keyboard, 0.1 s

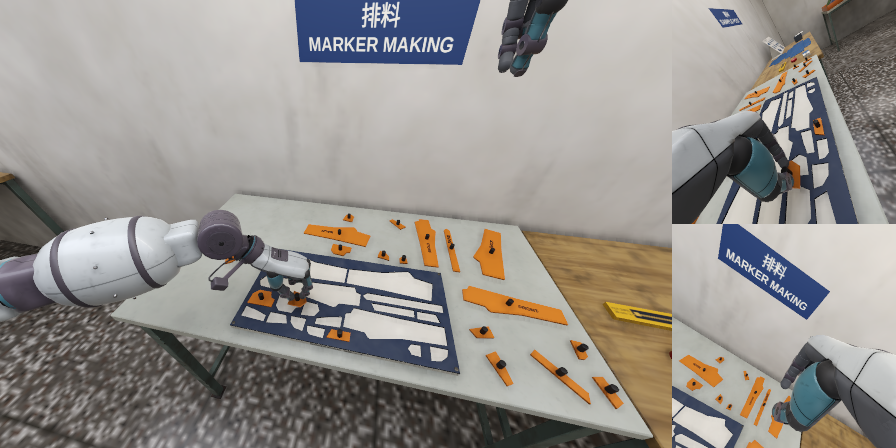R 263 24 415, 0 100 0, 20 0 98, 13, tips 21 34 153, 23 82 155, 8 54 93. L -105 526 356, 6 100 1, -98 6 -19, 1, tips 22 -43 153, 24 -73 154, 9 -55 80. Base. Camera 603, 0 63 78, 100 0 0

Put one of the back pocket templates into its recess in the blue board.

R> x1 L> d7 f7 s2 q1 x1
